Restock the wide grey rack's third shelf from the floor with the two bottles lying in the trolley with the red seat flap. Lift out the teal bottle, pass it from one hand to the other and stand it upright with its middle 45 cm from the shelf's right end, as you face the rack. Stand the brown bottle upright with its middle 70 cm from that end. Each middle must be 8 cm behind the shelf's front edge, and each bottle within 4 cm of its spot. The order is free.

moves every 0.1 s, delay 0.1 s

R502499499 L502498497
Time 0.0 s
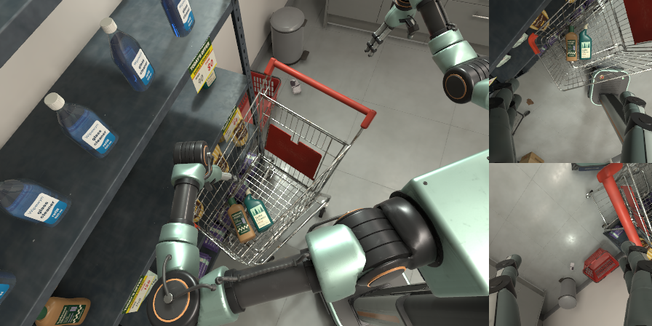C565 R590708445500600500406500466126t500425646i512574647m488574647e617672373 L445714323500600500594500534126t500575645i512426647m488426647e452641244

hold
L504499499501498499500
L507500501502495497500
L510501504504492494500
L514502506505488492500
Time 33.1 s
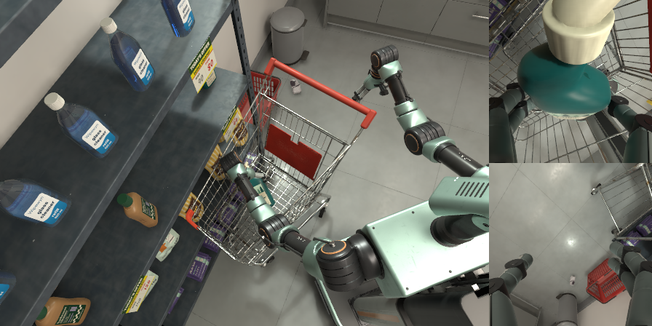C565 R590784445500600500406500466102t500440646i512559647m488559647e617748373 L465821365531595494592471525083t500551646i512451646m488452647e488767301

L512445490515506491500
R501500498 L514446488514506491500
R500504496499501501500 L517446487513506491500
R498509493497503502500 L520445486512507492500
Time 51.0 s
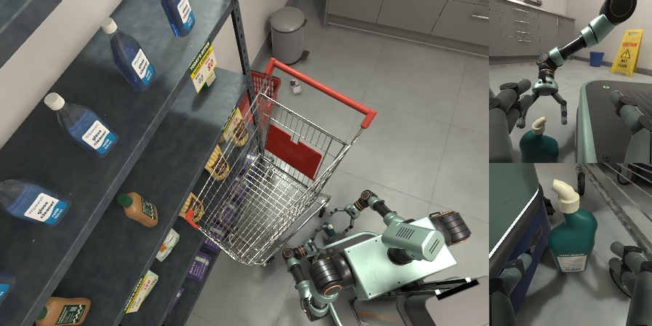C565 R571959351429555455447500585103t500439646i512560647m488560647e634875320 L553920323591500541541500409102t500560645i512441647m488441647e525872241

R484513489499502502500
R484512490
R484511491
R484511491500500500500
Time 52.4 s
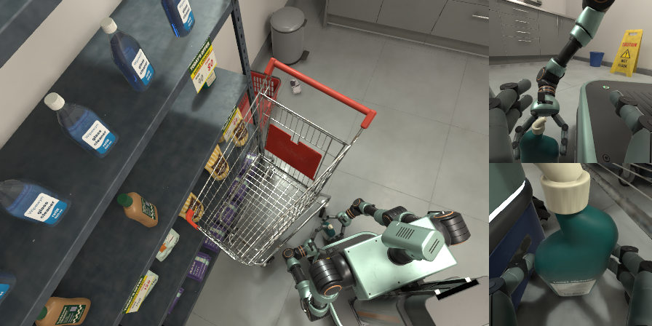C565 R559968344427552456449500586087t500448646i512552647m488552647e623869334 L553920323591500541541500409102t500560645i512441647m488441647e525872241

Rt500500501i500495501m500495501
Rt500511500i500488500m500488500
Rt500521499i500480499m500479499
Rt500522499i500482499m500482499
Rt500526497i500478498m500478498
hold
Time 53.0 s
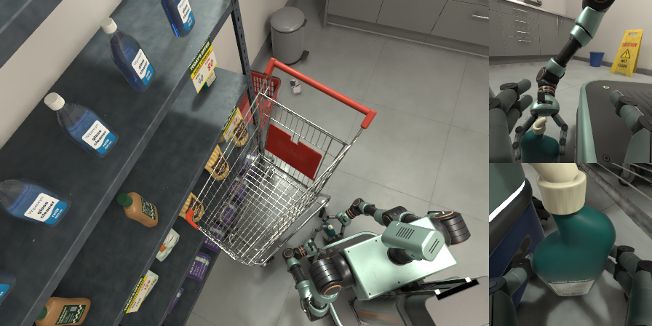C565 R559968344427552456449500586082t500449646i512549647m488549647e623869334 L553920323591500541541500409102t500560645i512441647m488441647e525872241

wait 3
R500497500e500497501 L500497500
R500493500e499493501 L500493500e500494501
R500488500e500489501 L500489500e500490501
R499484501e500486500 L500486499e500486501
R500479500e502484495 L500482499e500483501
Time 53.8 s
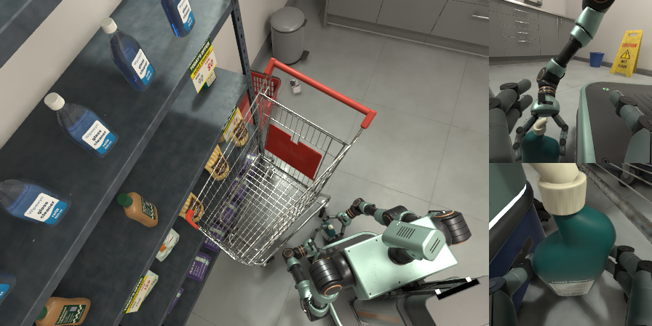C565 R559966344427553456449500586082t500449646i512549647m488549647e623867334 L553918324591500541541500409102t500560645i512441647m488441647e524870241

R500476500e502482493 L500478500e500479501
R500473500e504483487 L501475500e500478500
R500471501e506485482 L501473500e500478498
R501472500e504483486 L500473499e500477498
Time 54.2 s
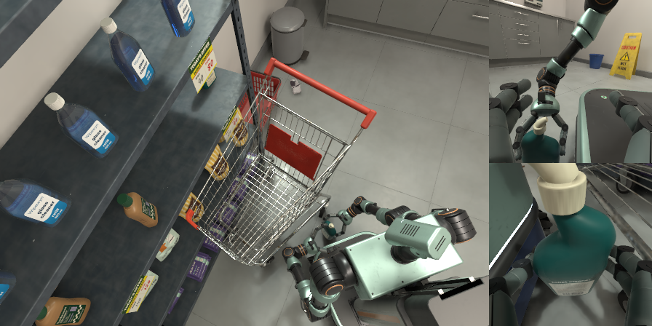C565 R559957344427552456449500586082t500449646i512549647m488549647e624860332 L553909324591500541541500409102t500560645i512441647m488441647e524861241

R500474500e502480494 L500475499e499478500
R500477500e500478499 L500478500e500479501
R500477500e500479499 L501478500e500479501
R501476500e501479499 L500477500e500479501
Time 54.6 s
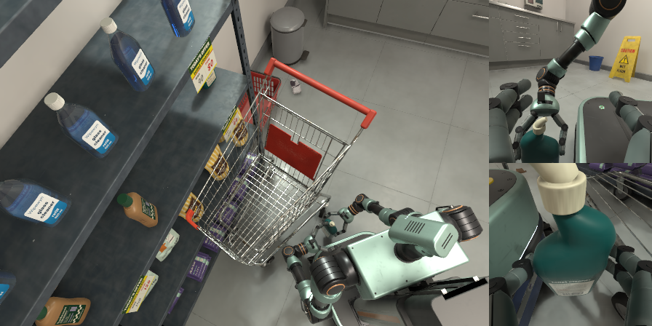C565 R559947344427553456449500586082t500449646i512549647m488549647e625852328 L553899323591501541541500409102t500560645i512441647m488441647e524852240

R501477500e500477502 L500478499e500478501
R501477500e500478501 L500478499e500478501
R500476501e500479499 L501477500e500478501
R500476500e500479499 L501477500e500478501
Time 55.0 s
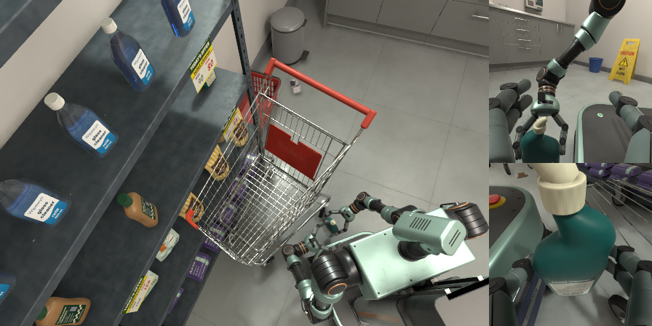C565 R559938344427552456449500586082t500449646i512549647m488549647e625843328 L553890323591500541541500409102t500560645i512441647m488441647e524843240

R500478499e499478501 L500479499e500479501
R500476500e500478499 L500477499e500478501
R500476500e500478500 L500477500e500478501
R501475500e501478498 L501476500e500478501
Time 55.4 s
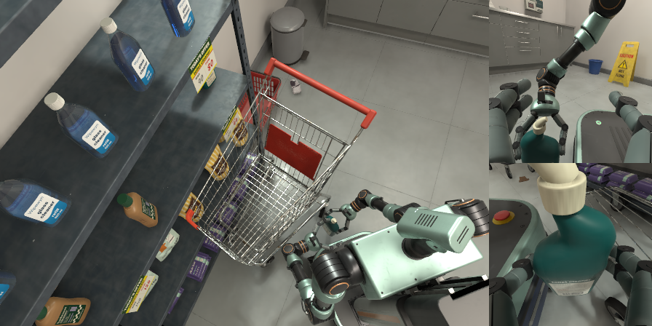C565 R559929344427552456449500586082t500449646i512549647m488549647e625834328 L553881323591500541541500409102t500560645i512441647m488441647e524834240

R500476500e500477500 L500477500e500478501
R501477500e500478501 L500478499e500478501
R500476500e500478499 L500477499e500478500
R501476500e500478500 L501477499e500478501
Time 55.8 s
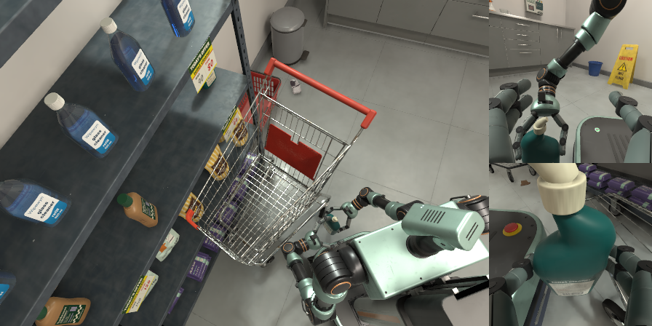C565 R559920344427552456449500586082t500449646i512549647m488549647e625825328 L553872324591500541541500409102t500560645i512441647m488441647e524825240

R501476500e500478499 L501477499e500478501
R501477500e500478502 L500478500e500479501
R500476500e500478500 L500476500e500478501
R500476500e500478500 L500476500e500478501
